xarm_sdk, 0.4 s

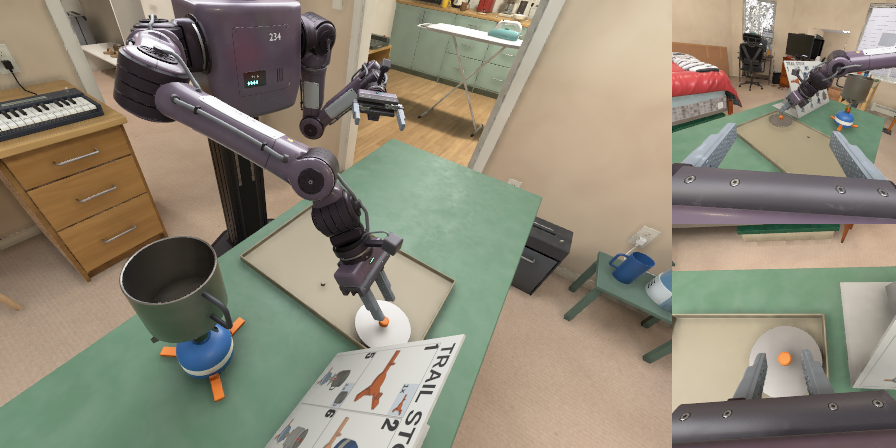R 750 -151 79, 57 17 -81, 28 -96 0, 40. L 430 155 247, 75 -65 -14, -65 -76 6, 110. Base. Camera 897 -468 575, -50 54 -67, 67 73 9
right.set_servo_cartesian([749.8, -151.2, 78.9, -179.8, -36.2, 16.3])
right.set_gripper_position(308)
left.set_servo_cartesian([430.5, 155.2, 247.0, 156.1, -81.3, -17.1])
left.set_gripper_position(850)
base.move(0.0, 0.0, 0.0)

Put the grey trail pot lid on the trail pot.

right.set_servo_cartesian([758.4, -148.8, 42.3, -179.8, -36.2, 16.3])
left.set_servo_cartesian([430.7, 155.2, 246.9, 156.3, -81.4, -17.2])
